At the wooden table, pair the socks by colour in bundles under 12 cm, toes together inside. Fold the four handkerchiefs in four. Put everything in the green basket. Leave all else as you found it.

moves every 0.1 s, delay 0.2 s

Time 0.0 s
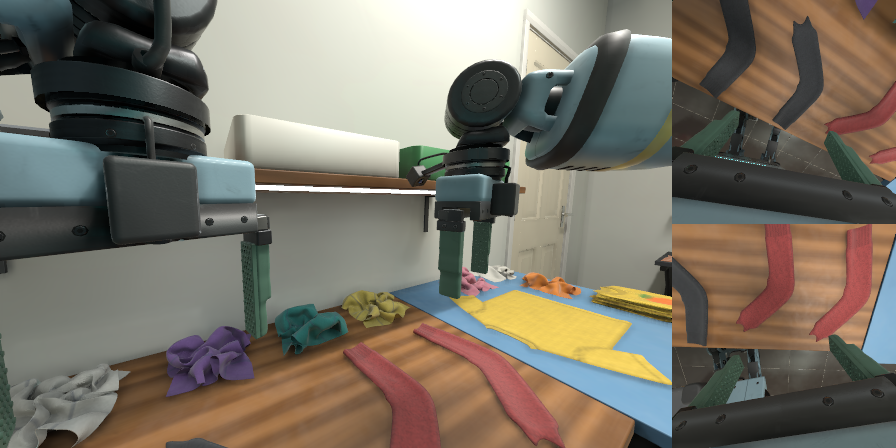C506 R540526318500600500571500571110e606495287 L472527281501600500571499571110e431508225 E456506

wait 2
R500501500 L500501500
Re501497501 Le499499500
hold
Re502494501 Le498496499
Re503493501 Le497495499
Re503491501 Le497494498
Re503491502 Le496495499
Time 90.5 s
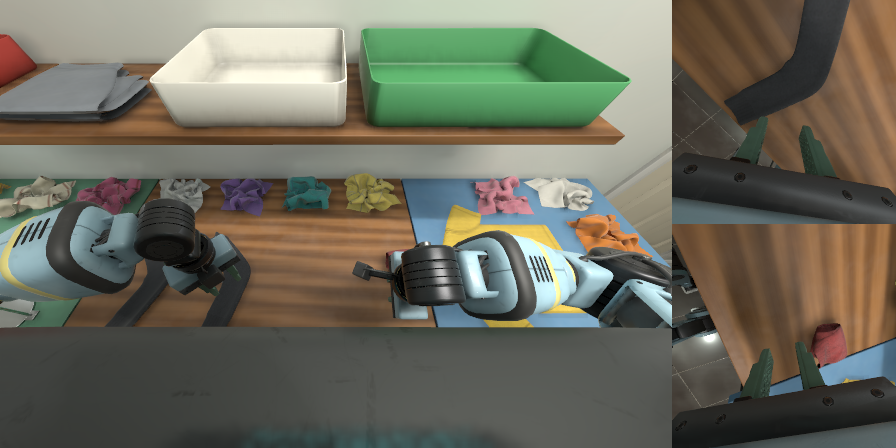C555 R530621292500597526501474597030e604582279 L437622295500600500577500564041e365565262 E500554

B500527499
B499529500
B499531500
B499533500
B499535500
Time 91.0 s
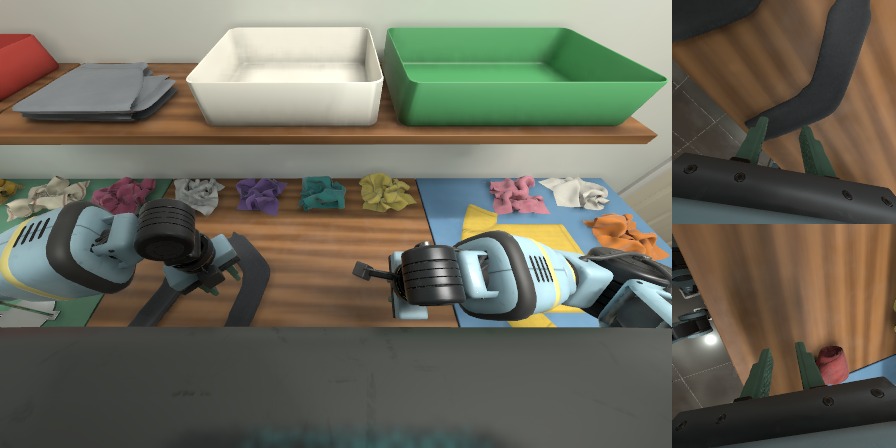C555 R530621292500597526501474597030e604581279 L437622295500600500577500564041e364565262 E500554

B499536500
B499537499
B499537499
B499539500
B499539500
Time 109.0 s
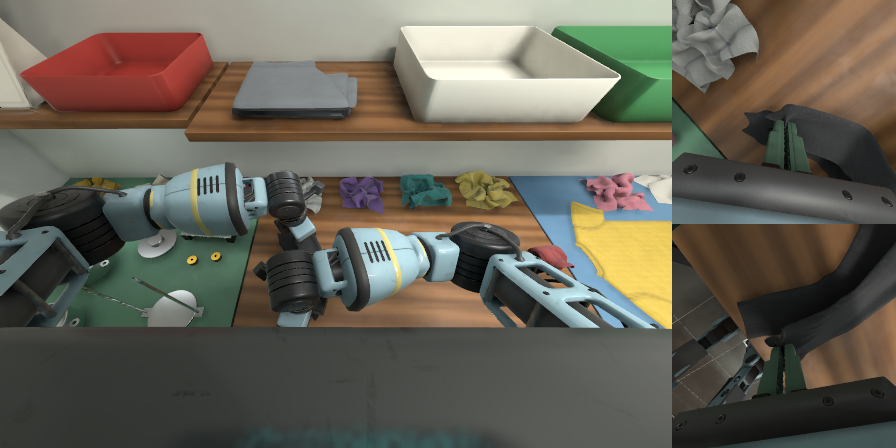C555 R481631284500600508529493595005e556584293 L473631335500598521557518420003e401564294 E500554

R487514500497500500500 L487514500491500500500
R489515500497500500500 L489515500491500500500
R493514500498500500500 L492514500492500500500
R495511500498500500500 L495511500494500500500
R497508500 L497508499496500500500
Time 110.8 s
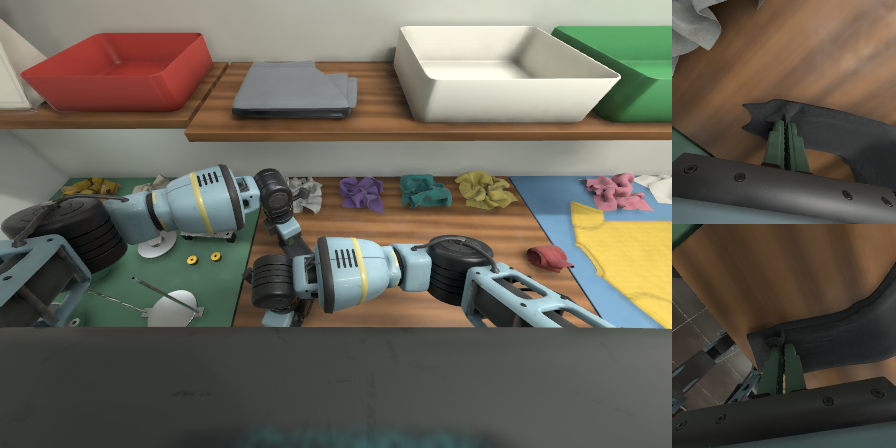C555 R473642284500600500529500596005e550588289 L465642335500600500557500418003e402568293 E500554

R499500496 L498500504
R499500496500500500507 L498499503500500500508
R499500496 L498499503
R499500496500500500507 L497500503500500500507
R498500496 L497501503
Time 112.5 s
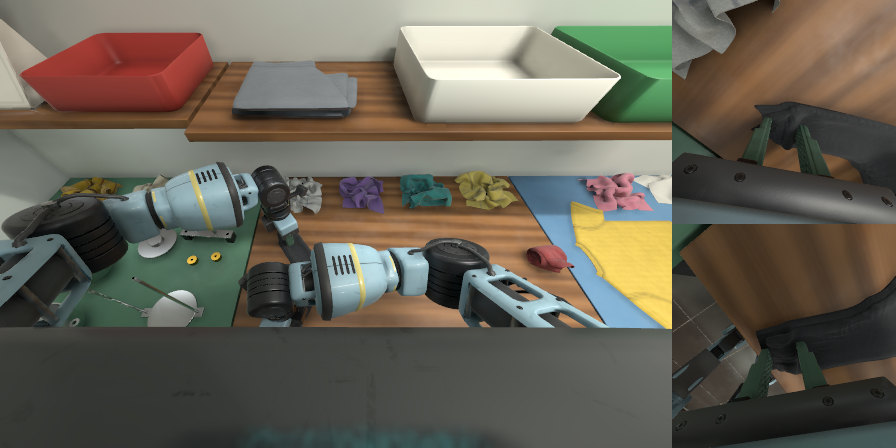C555 R472639280500600500529500596034e549587289 L463641338500600500557500418034e402568293 E500554

R521482504500501500500 L501497498
R530484506500503500500 L501500498499500499506
R538487507500504500500 L502501498498500498500
R543490508500505499500e543489505 L502500498498500499503
R547492509499505499500e548486504 L501500498498500499500
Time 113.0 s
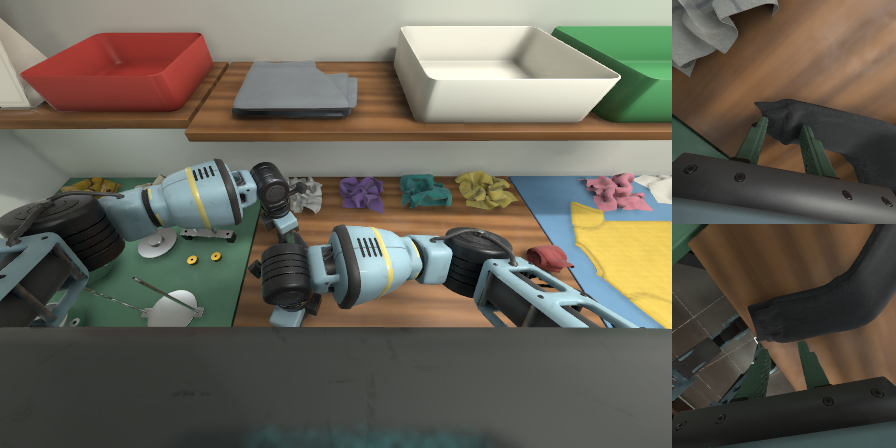C555 R484629282499600500532500595036e562585292 L463640337501600499558498418042e401568293 E500554

R549494510499506500500e550489498 L501500498
R547497509500506500500 L501501498499500499500
R544498509500506500500
R542499509500506499500
R542500510500506499500 L500501500500500500503
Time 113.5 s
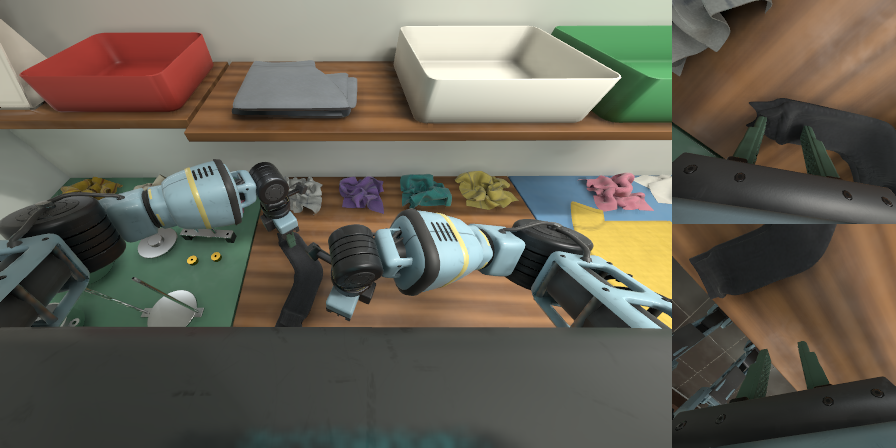C555 R509625287499600500542500591036e589579290 L464639336503600496558495418045e401568293 E500554

R541500511500507500500
R541501510500507500500 L500502500
R541500510500508500500
R540500511499508500500 L500502500
R537500510499508499500 L500502500
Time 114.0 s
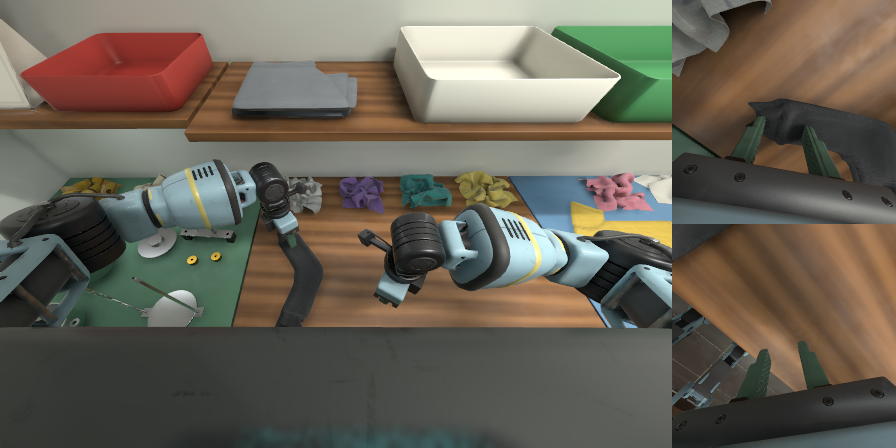C555 R532625293499600500553500585036e610574280 L464640336503600496558495418048e401568293 E500554

R531500509500507499500 L500502500
R524500507501505500500
R516500505500503500500 L500501500
R508500502500502500500
R503500501
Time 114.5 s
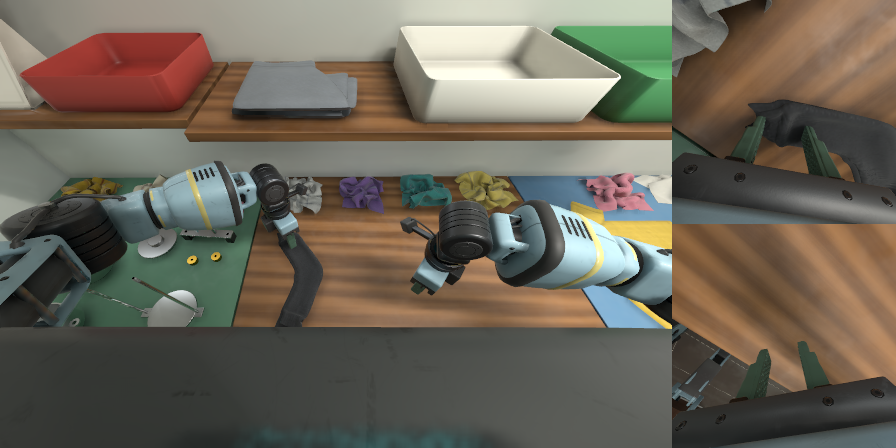C555 R549625297499600500563501578036e622570270 L464641336503600496558495418048e401568293 E500554

hold
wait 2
L500502500
L500503500
L500504500
L500504500500500500497
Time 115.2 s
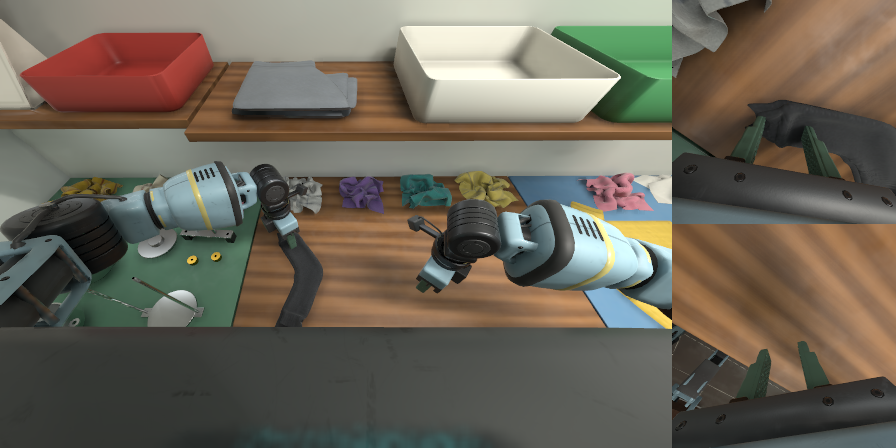C555 R551625298499600500564500577036e623569270 L464642336503600496558495418048e402569293 E500554

L500504499
L500504499
L500505499
L500505499499500500500
L500504499
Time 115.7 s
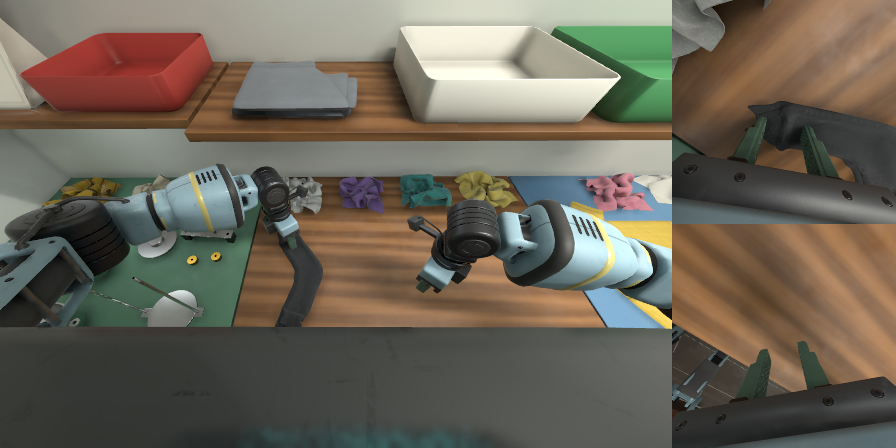C555 R551625298499600500564500577036e623569270 L464643336503600497558496418045e402570293 E500554

L500504499499500500495
L501504498
L502504496499500500493
L502503495
L502503496499500500493
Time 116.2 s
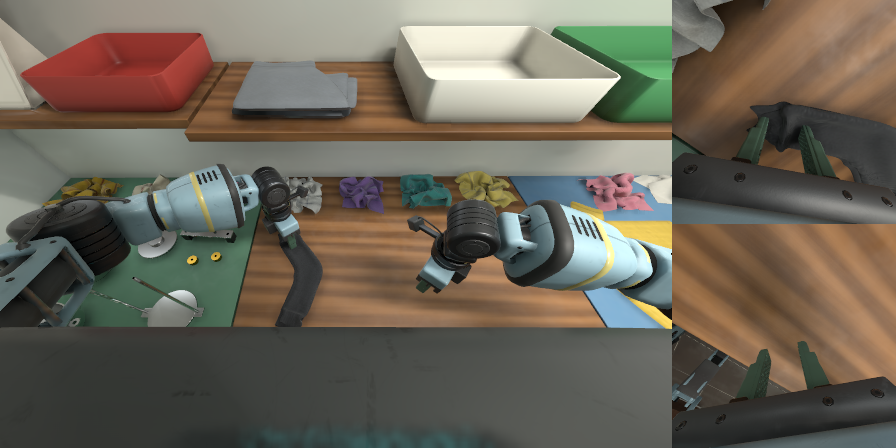C555 R551625298499600500564500577036e623569270 L464643336503600497558496418034e402570293 E500554

L502504496
L502504495500500500492
L503503495
L502503496499500500493
L502504496
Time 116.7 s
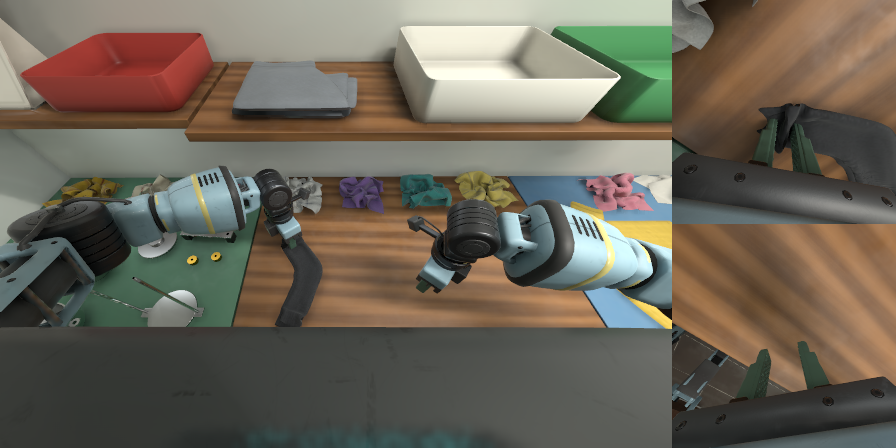C555 R550625298499600500564500577036e623569270 L466643334503600497558496419019e402570293 E500554

L502504496500500500494
L502504495500500500494
L502504495
hold
L501503497
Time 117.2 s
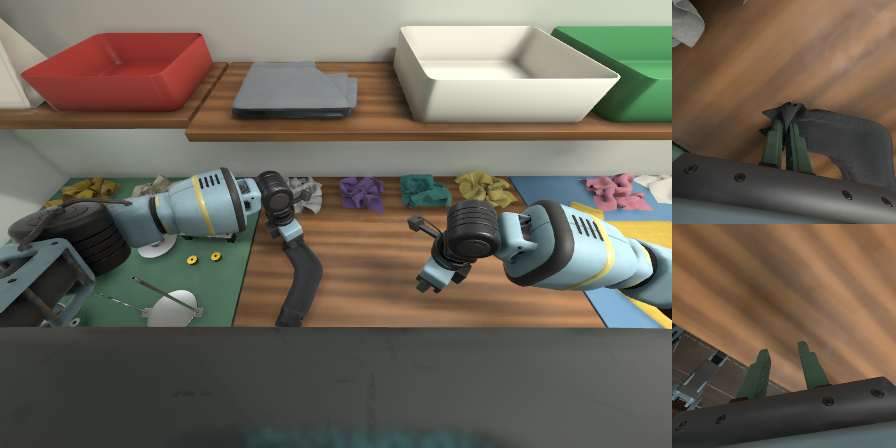C555 R551625298499600500564500577036e623569270 L467643332503600497558495419007e402570293 E500554

hold
L500504499
hold
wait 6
L500500498502501500500
L500495498504501501500
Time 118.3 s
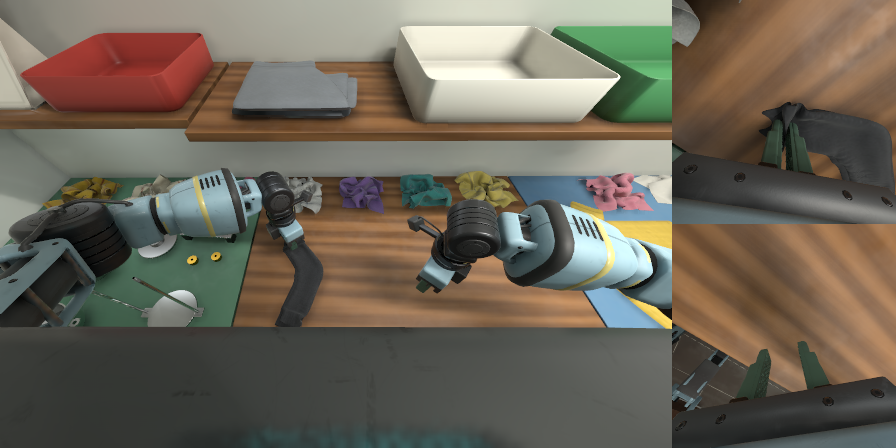C555 R551625298499600500564500577036e623569270 L467643332503600496558495419007e402570293 E500554

L501490498506502502500
R500500500 L503486497508503502500
L504485495508504502500
L504486494507505502500
L506487493506506502500
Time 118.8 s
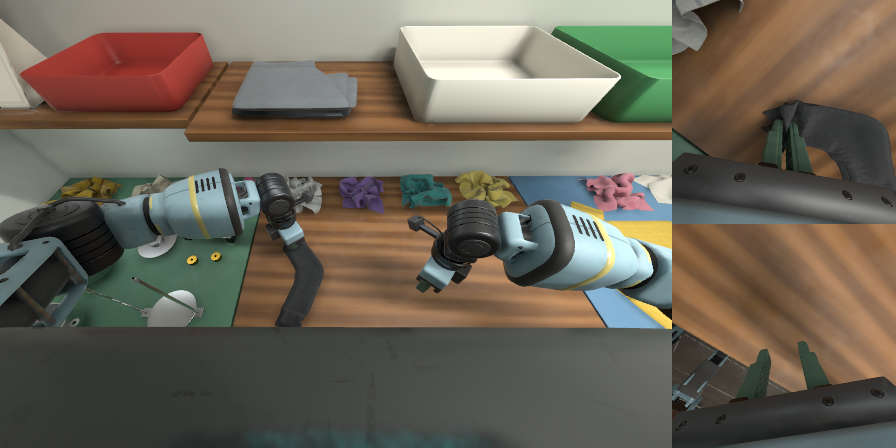C555 R551625298499600500564500577036e623569270 L468638330501600507555505416006e399568292 E500554

L507489491505507502500
L509491488504508501500
L510492487504509501500
L509493487503509502500
L509495488502509502500
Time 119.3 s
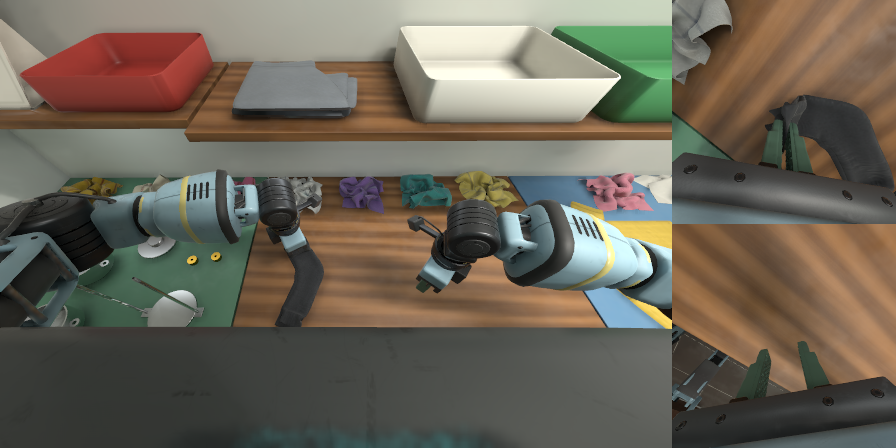C555 R551625298499600500564500577036e623569270 L472632325500598517543516411006e399566293 E500554

L507497491501507501500
L505499493500504500500
hold
L501501499500501500500
hold
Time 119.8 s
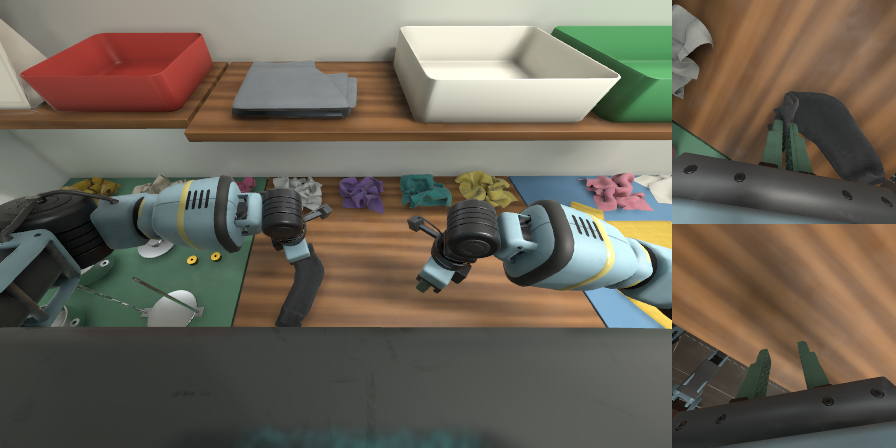C555 R550625298499600500564500577036e623569270 L476630320500598520532519407006e400565293 E500554

hold
hold
L501500496500503501500
L503499492500507502500e503495503
L505499489501510502500
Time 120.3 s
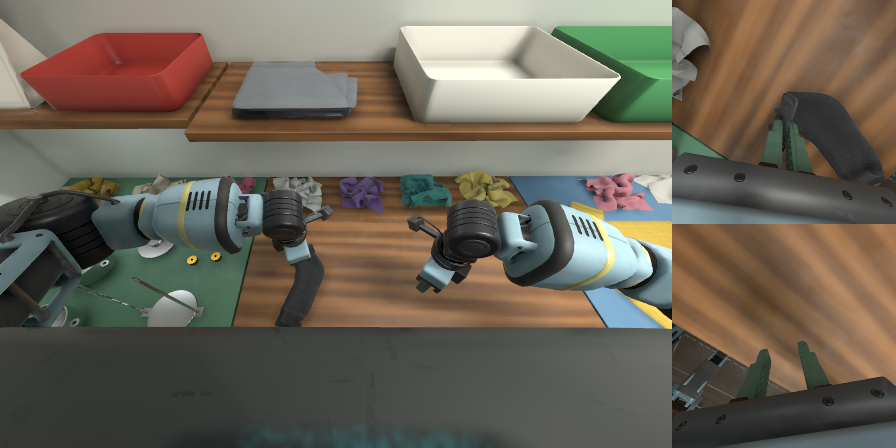C555 R551625298499600500564500577036e623569270 L476630319500598520529520406006e400565294 E500554

L506499487502512503500
L505499485502513503500
L504499484502513503500
L503500483502512503500
L502500484502512503500
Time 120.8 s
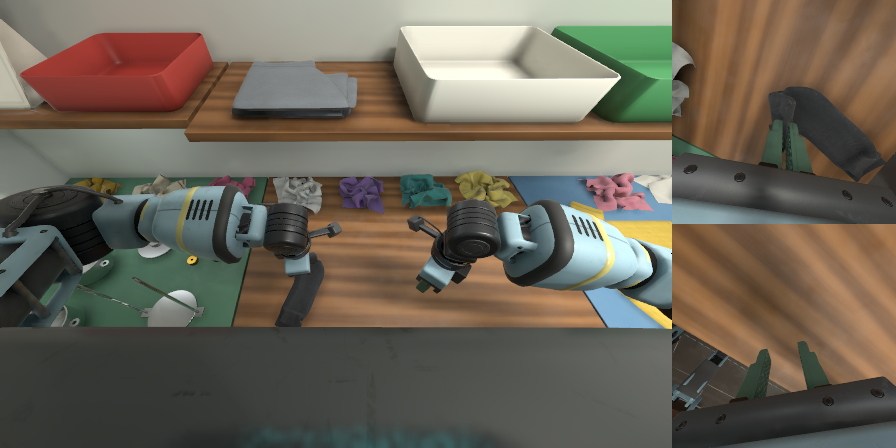C555 R550625298499600500564500577036e623569270 L478629312500597524507524403006e402564295 E500554

L499503484502511503500
L498505484502510503500
L496508484502510503500
L496510485503509503500
L495511486503507503500
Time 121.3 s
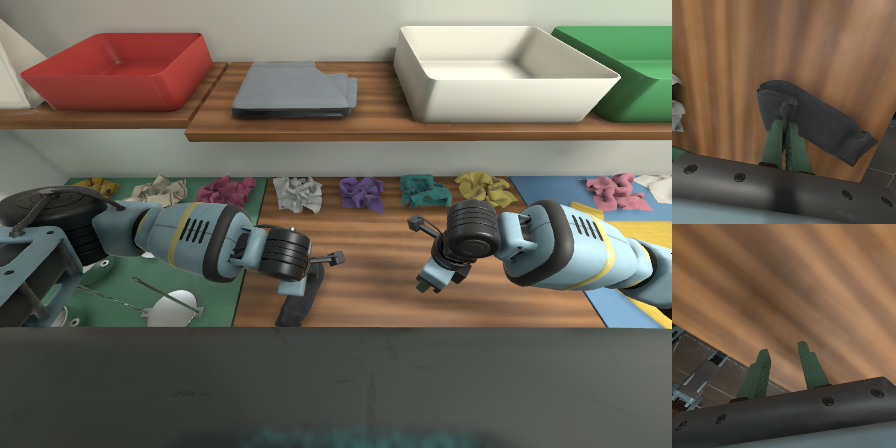C555 R551625298499600500564500577036e623569270 L478631303500596528485528405006e402564295 E500554

L496511488502506502500
L497510489502505501500
L497510491502504501500e501503499
L498508494502502501500
L499505496502501501500
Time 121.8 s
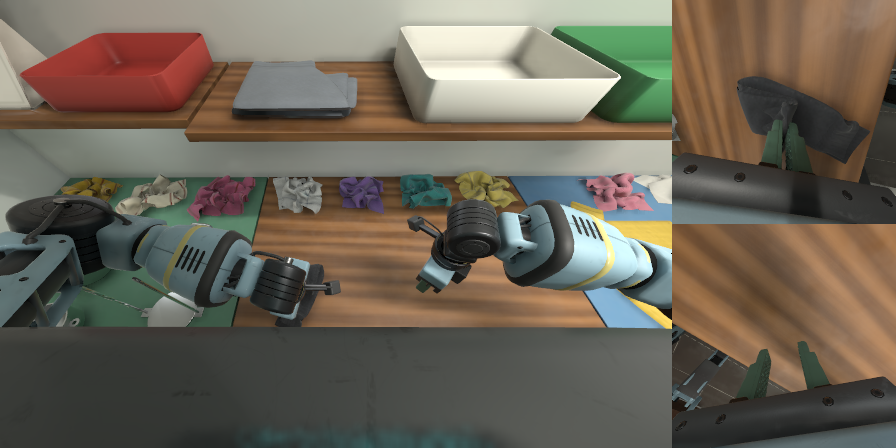C555 R551625298499600500564500577036e623569270 L476637296500595533474531409006e402568293 E500554

L499503497
hold
hold
L500500501499500500512
hold
hold
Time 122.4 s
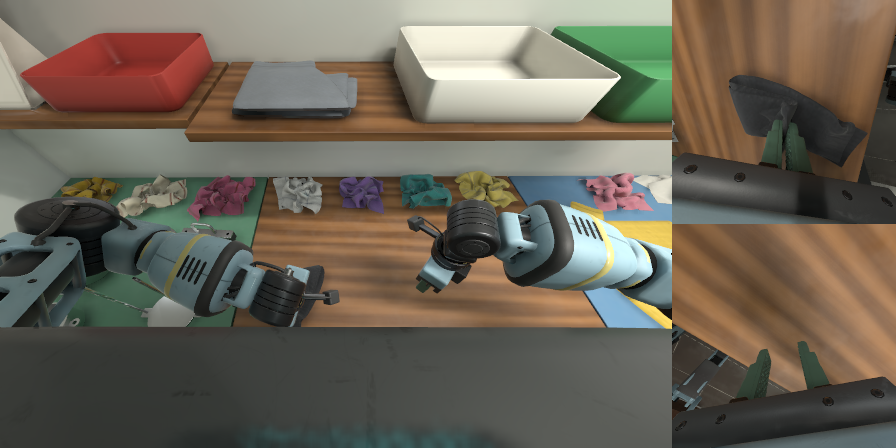C555 R551625298499600500564500577036e623569270 L475638295499594534473533409006e402568293 E500554

hold
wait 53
L500495499
L500490497499500499503
L499487495496500499500
L498487491493500500509
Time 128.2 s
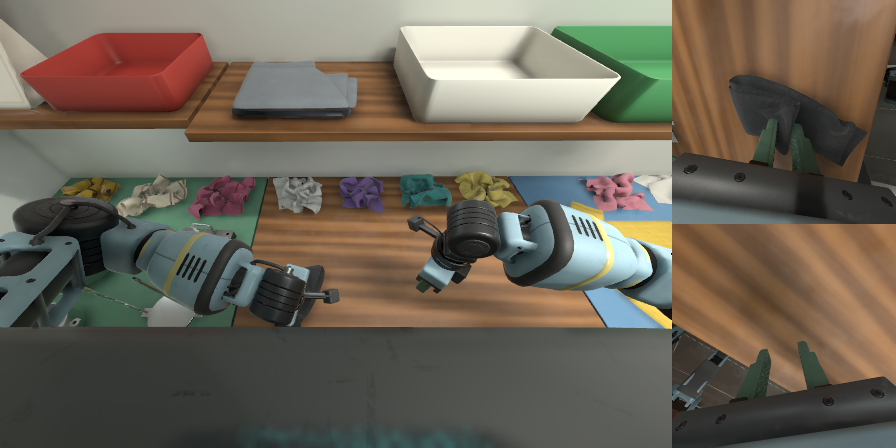C555 R551625298499600500564500577036e623569270 L475637295499594534473532409018e402567293 E500554

L498492486489501500500
L497499482485501500505
L496504480485501500500
L496507480488501500500
L497510485493501499500
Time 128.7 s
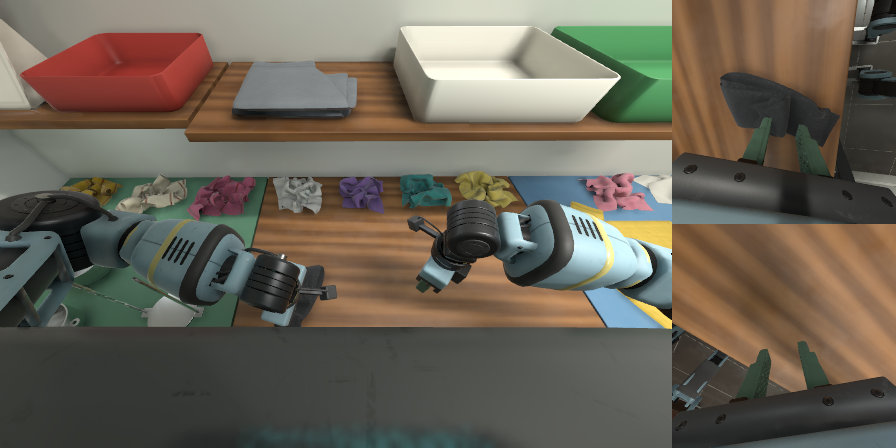C555 R550625298499600500564500577036e623569270 L474633288500599515472514405032e398565293 E500554

L497512491
L498511496500500499500
L499509498501500499500
L500505499501500499500
hold
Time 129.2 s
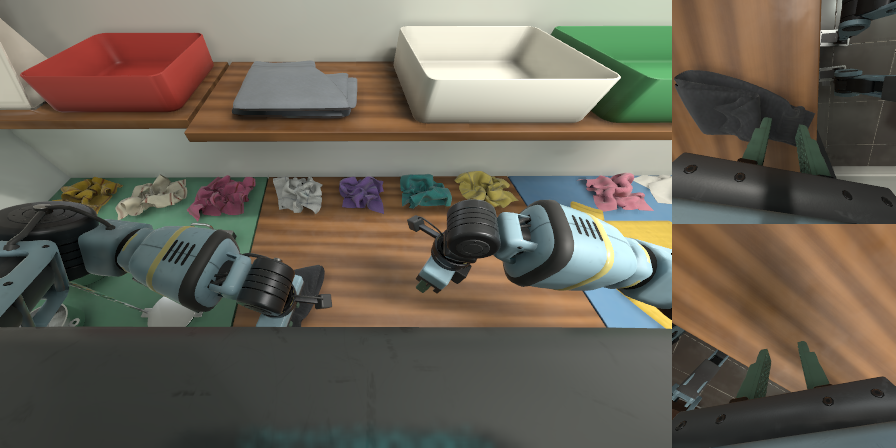C555 R551625298499600500564500577036e623569270 L472638282501600506471506405032e396569290 E500554

L500500500
hold
hold
L500502500
L500504500
L500505499
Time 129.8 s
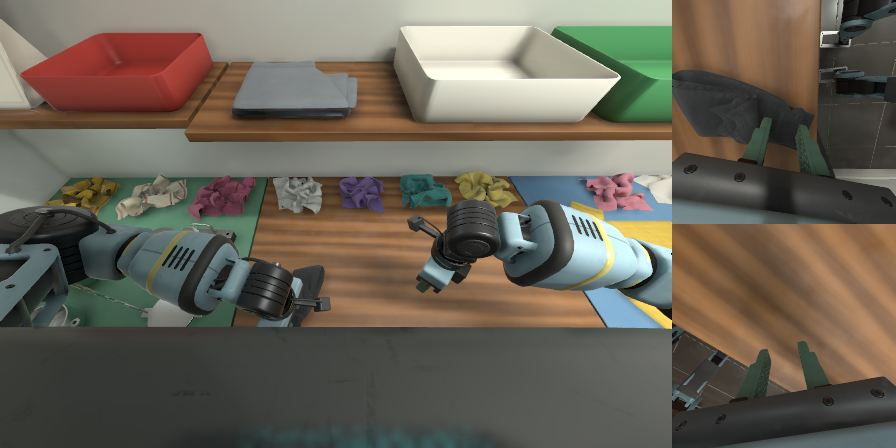C555 R551625298499600500564500577036e623569270 L472640282502600507471507405032e396569290 E500554

L500505499
hold
hold
hold
L500501500
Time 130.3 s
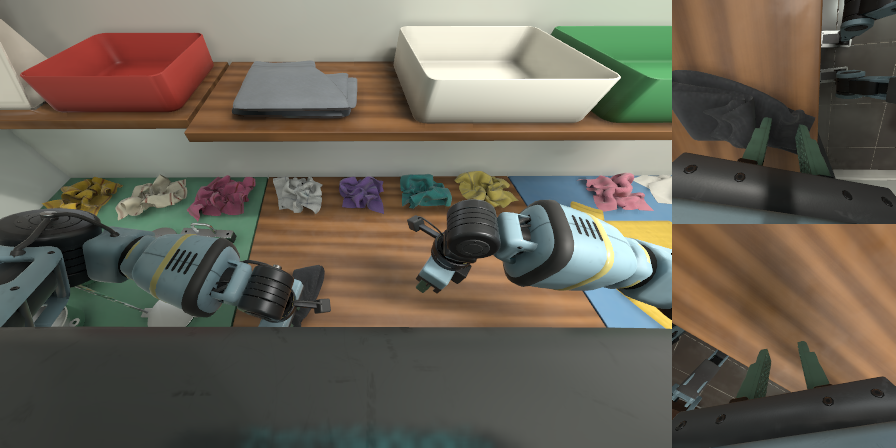C555 R550625298499600500564500577036e623569270 L472641282502600507471507405032e396570290 E500554

L500502500
L500503500
L500503500
L500503500
L500504500
L500503500
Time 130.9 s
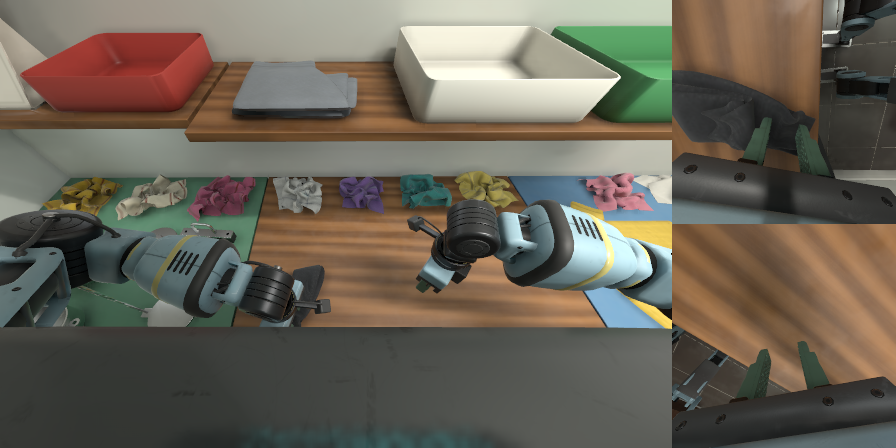C555 R551625298499600500564500577036e623569270 L473643282502600507471507405032e396571289 E500554

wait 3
L500503501500499500493
L501503502
L501502504500500500494
L501502505
L501502505501500500493
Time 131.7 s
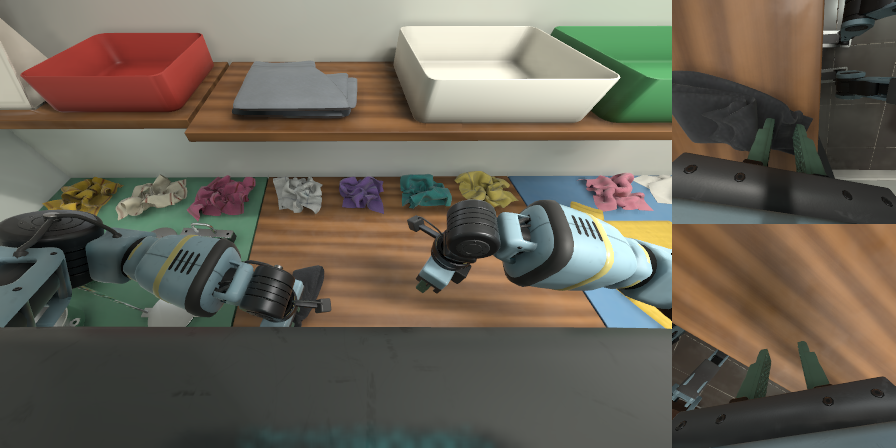C555 R551625298499600500564500577036e623570270 L473643282502600506471507404020e397571290 E500554

L501503505
L501502505500500500493
L501502506500500500493
L501503505
hold
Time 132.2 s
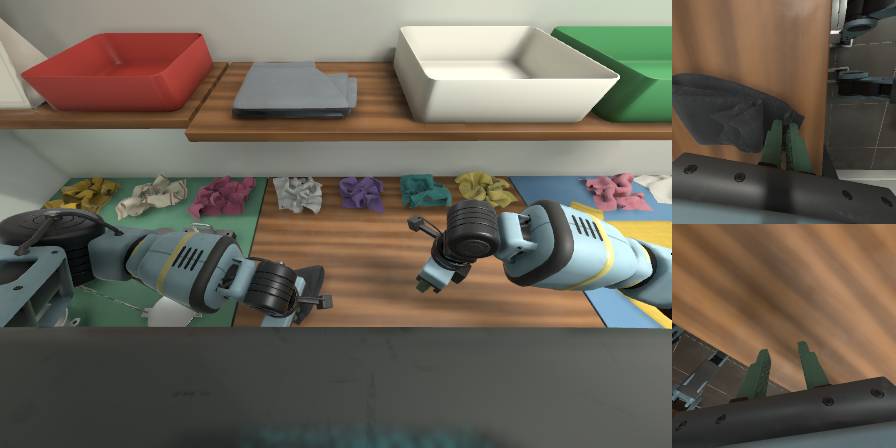C555 R550625298499600500564500577036e623570270 L473643284502600506471507405004e397570290 E500554

hold
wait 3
L500499501499500500500
L500496501497499500500
L500492502495499500500
L500488502493500501500
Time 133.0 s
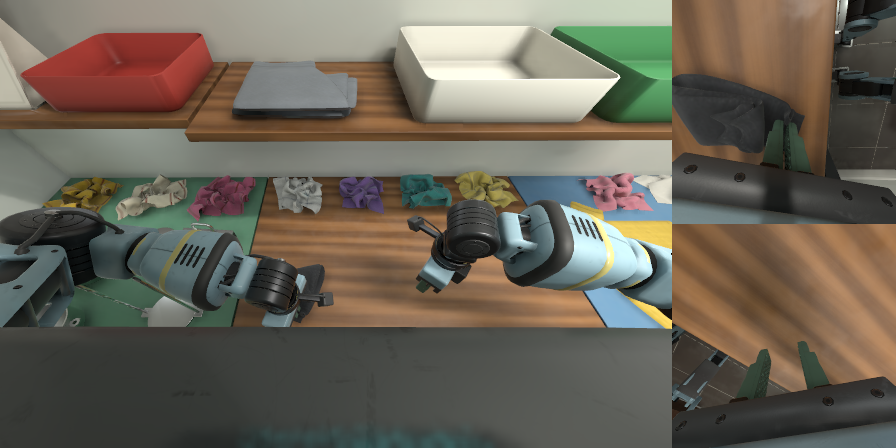C555 R551625298499600500564500577036e623570270 L474642285502600505471505404004e397570290 E500554

L501487503493500501500
L501487504493500500500
L501487504494500500500
L501487506495500500500
L502488507495499500500
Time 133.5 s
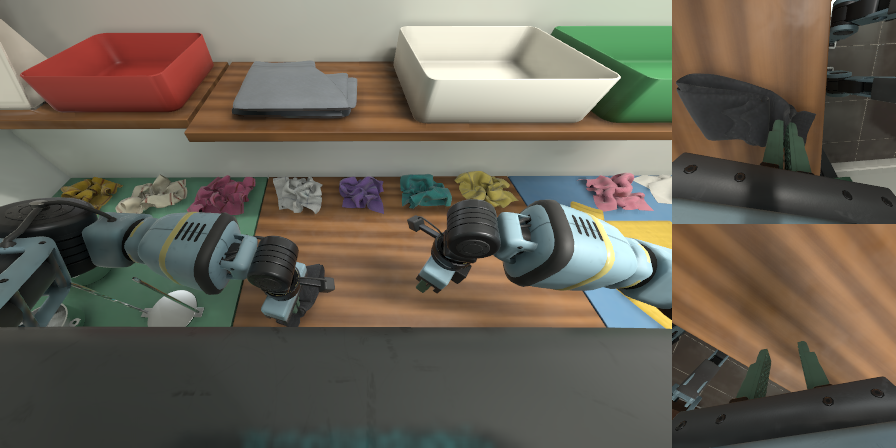C555 R550625298499600500564500577036e623569270 L474636287501600493471493404004e397565292 E500554

L503488509495499500500
L504490510496499500500
L504491511497499500500
L503493511497499501500
L503494512
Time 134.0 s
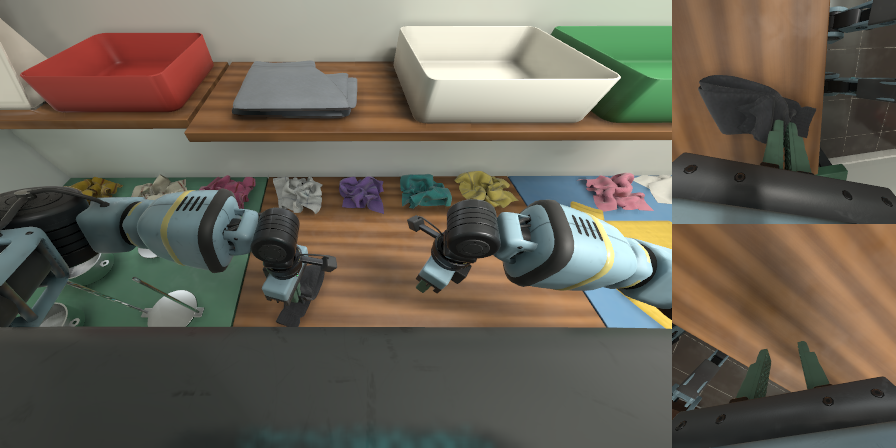C555 R551625298499600500564500577036e623569270 L475629291501599484473485405004e399562294 E500554

L504495512498499500500
L504496513498498500500
L503497513
L502498511499499500500
L502499508
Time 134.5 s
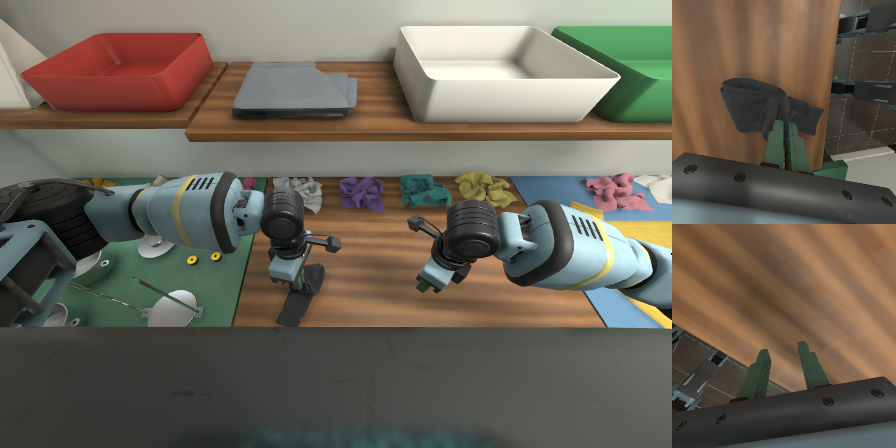C555 R551625298499600500564500577036e623569270 L477626298501598480475481405004e402561296 E500554

L502499506500499500500
hold
hold
hold
hold
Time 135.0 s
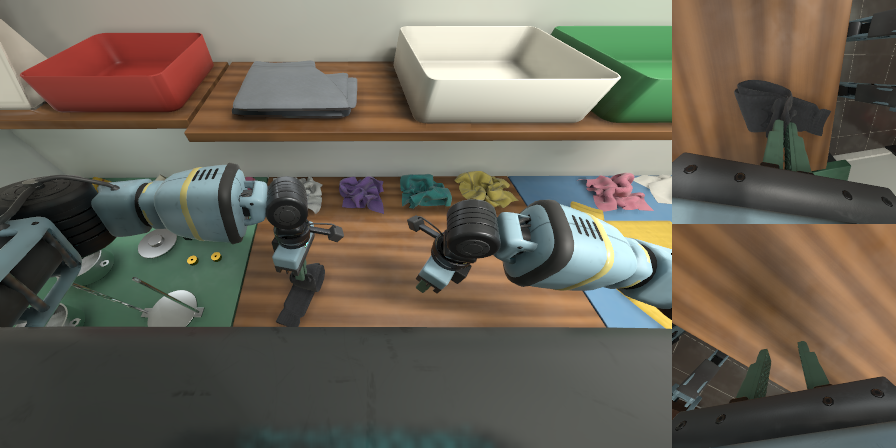C555 R550625298499600500564500577036e623569270 L478626301501598480477481405004e403561296 E500554

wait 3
L500502503499500501500
L501503506498499501500
L502504508497499500500e506499503
L503505510497499500500
L503506511497499501500
L502507511496499501500
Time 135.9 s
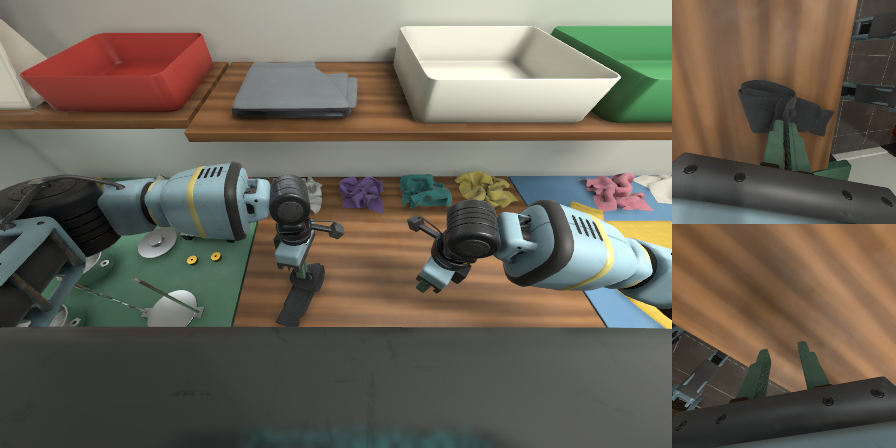C555 R550625298499600500564500577036e623569270 L479627304500597477478477405004e405561297 E500554

L502509510496498501500
L502510508496498500500
L502511507496499500500
L501511508496499501500
L501511506496499501500
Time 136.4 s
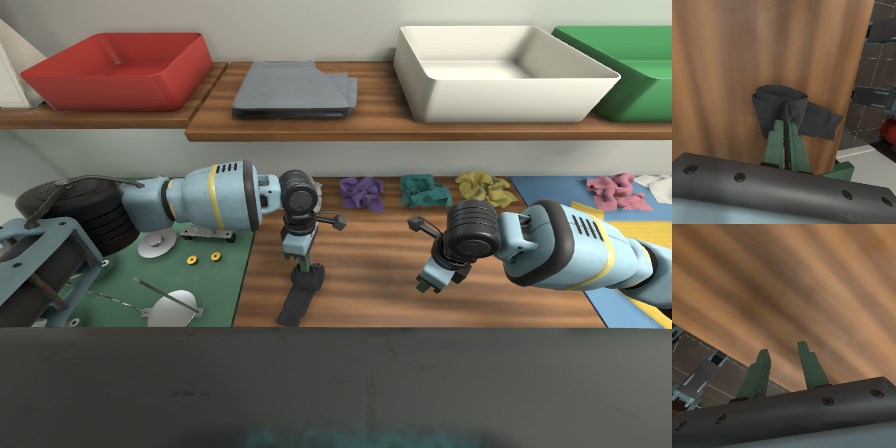C555 R550625298499600500564500577036e623569270 L480632309500595469481470407004e410564298 E500554

L501510504496499500500
L501508503497499500500
L500506502498499500500
hold
hold
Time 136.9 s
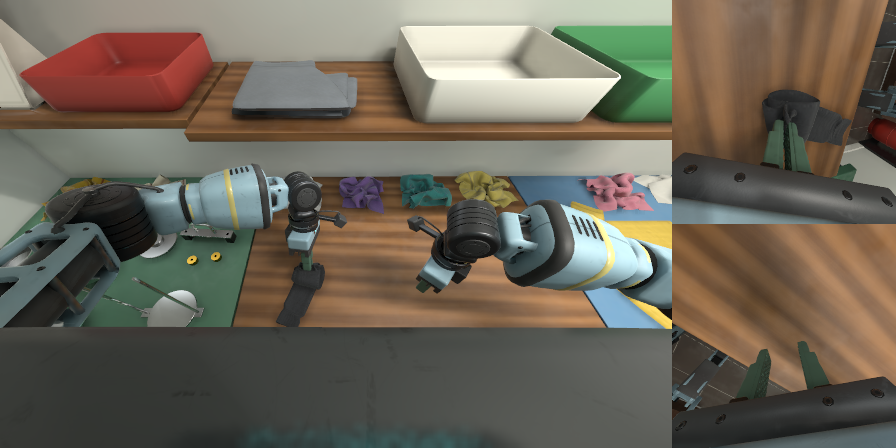C555 R551625298499600500564500577036e623569270 L481637312500593463483463409004e414567298 E500554

hold
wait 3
L500500500500500500511
hold
hold
hold
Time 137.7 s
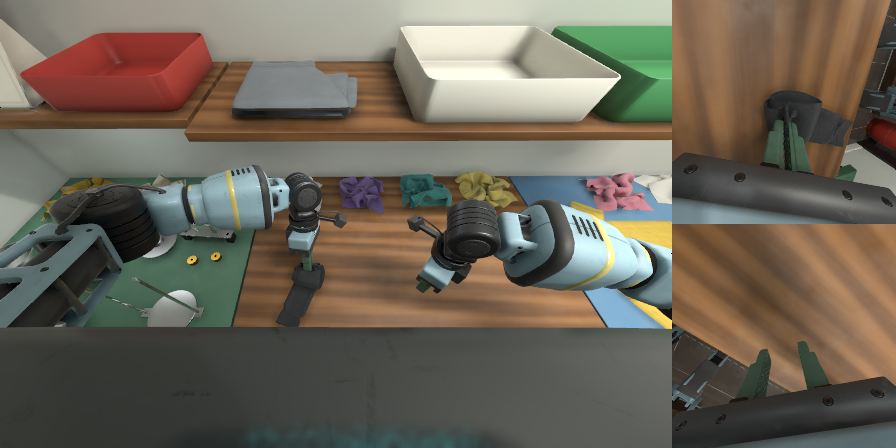C555 R551625298499600500564500577036e623569270 L481637312500593462483463409015e414567298 E500554

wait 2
L501496503504500500500
L501490506507500500504
L501486508510500500500
L501485507512500500505
L500488503511500500500
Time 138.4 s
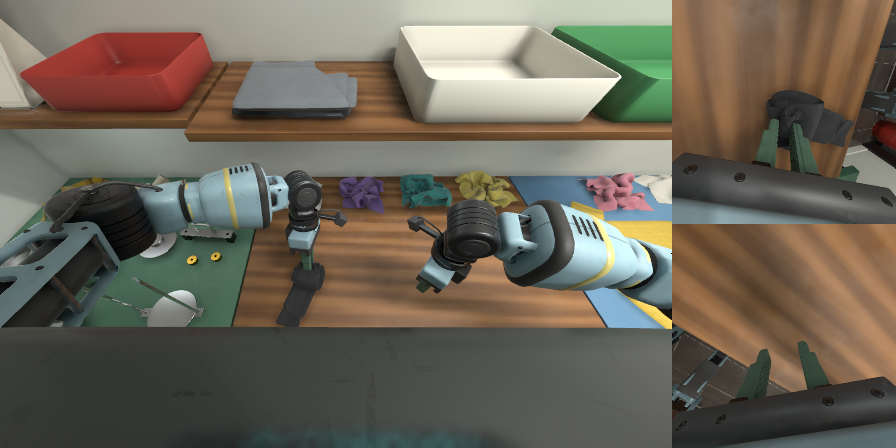C555 R550625298499600500564500577036e623569270 L481635314500595469483469406019e412564298 E500554

L499493497509501500500e491490500
Re500497502 L497495489507501500500
L496495482507502499500
L495497478506503500500
L495498475505503500503
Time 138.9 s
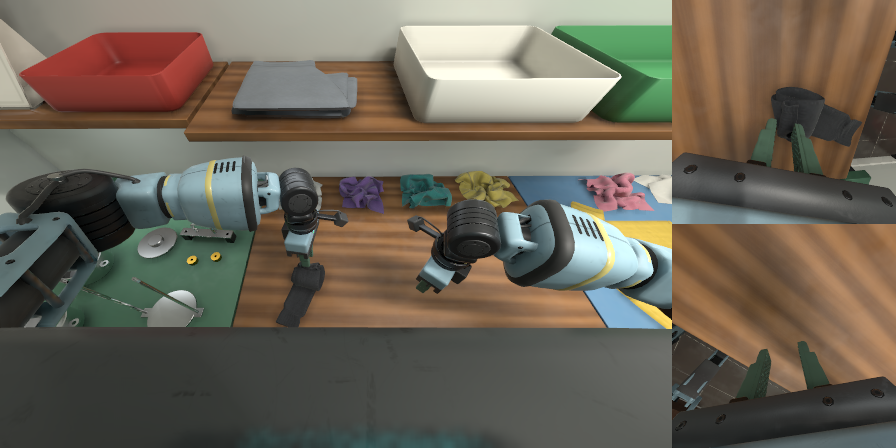C555 R551625298499600500564500577036e623568270 L480629312500599487482487403021e406560298 E500554

L494498475504503500500
L495499476503503500500
L495502479502502500500
L495504480502502500500
L495506482502502500500
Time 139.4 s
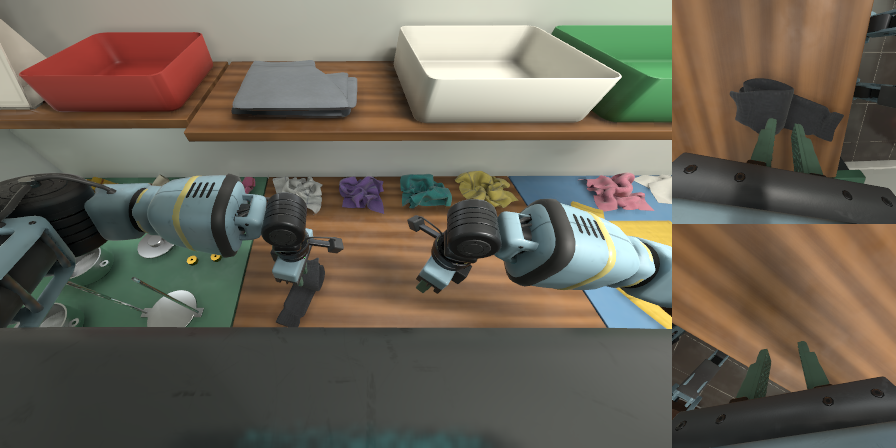C555 R551625298499600500564500577036e623568270 L477628299500600496476496403021e401560295 E500554

L495509481502502500500
L495512481501502500500e497505496
L495513482501502500500
L496513484
L496512486
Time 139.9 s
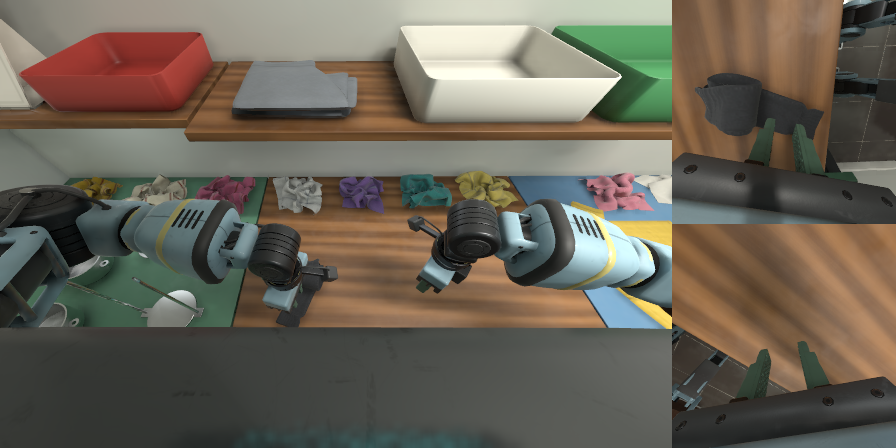C555 R551625298499600500564500577036e623568270 L474633289500600499473500404024e398563293 E500554

L497509490500501500500
L498507493
L499504497
hold
L500500500
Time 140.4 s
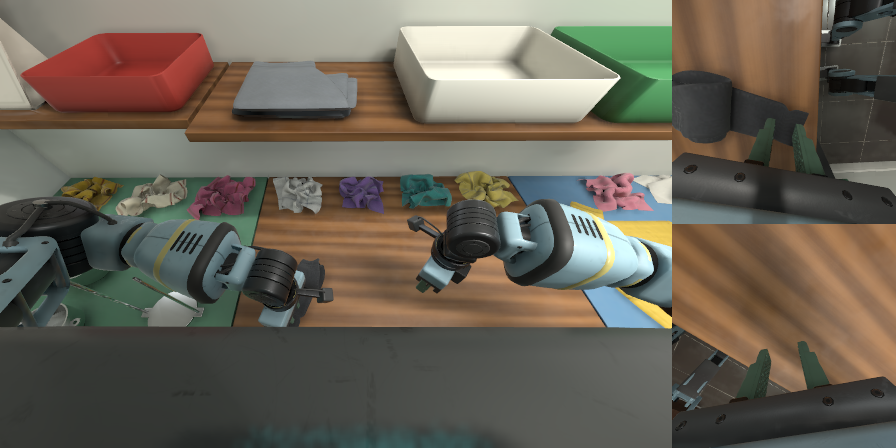C555 R551625298499600500564500577036e623569270 L473639283500600500471500404024e397567292 E500554

hold
hold
L499503500
L499506500
L499507499
L500507499501500500500
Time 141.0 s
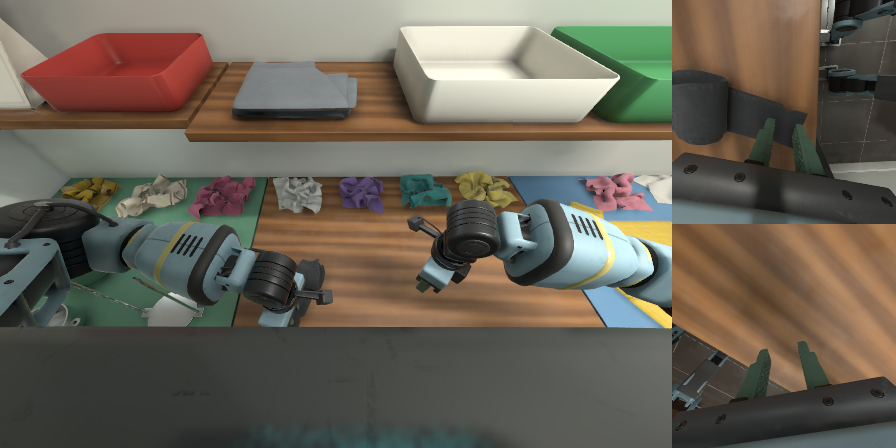C555 R550625298499600500564500577036e623569270 L472640283500600500471500404024e397568291 E500554

hold
hold
L500500500
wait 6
L500501500
L500502500
L500503500
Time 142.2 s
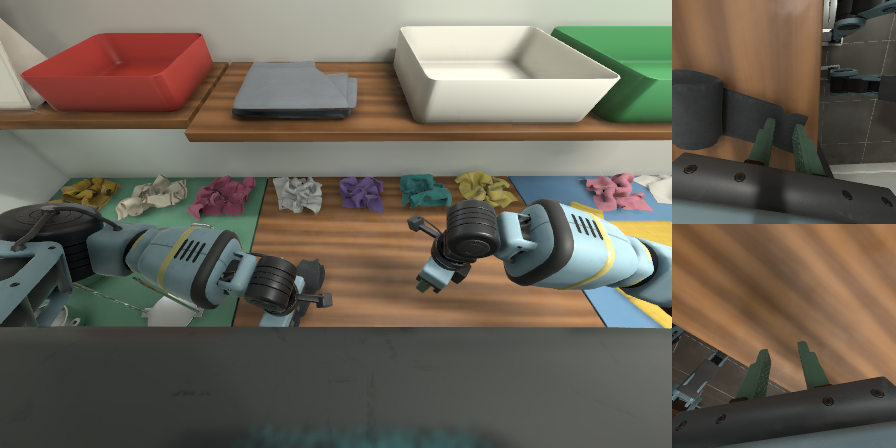C555 R550625298499600500564500577036e623569270 L472642282500600501471501404024e397569291 E500554

L500503500
L500503500
L500503500
L500503500
hold
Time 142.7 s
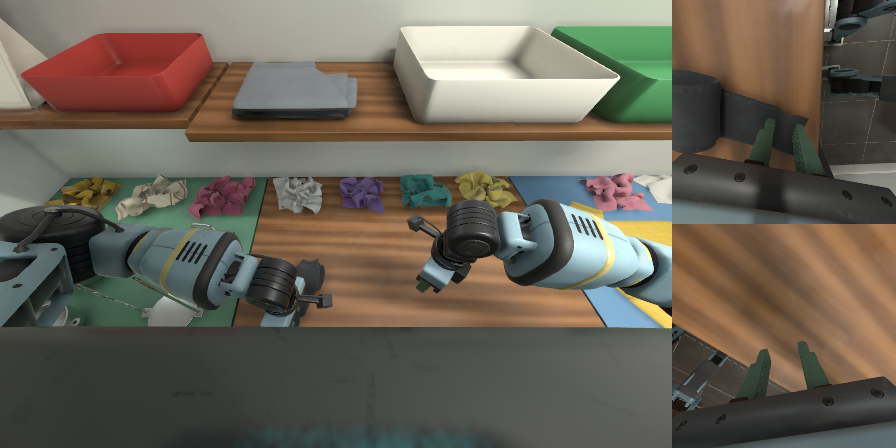C555 R551625298499600500564500577036e623569270 L473643282500600501471501404024e398569291 E500554

hold
L500503500500500500496
L500502501
L500502502500500500494
hold
L500503502500500500496
L500502503
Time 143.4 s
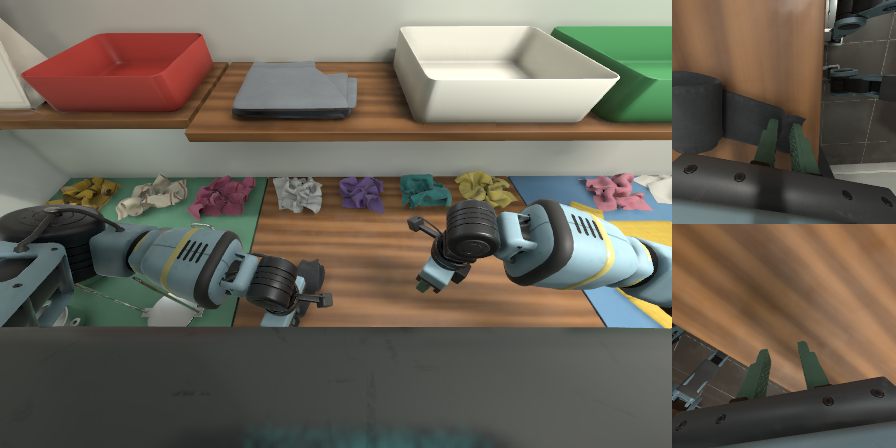C555 R550625298499600500564500577036e623569270 L473643283500600500471500404017e398569291 E500554

L500502503
hold
L500502502501500500494
L500503502501500500494
L500503501500499500495
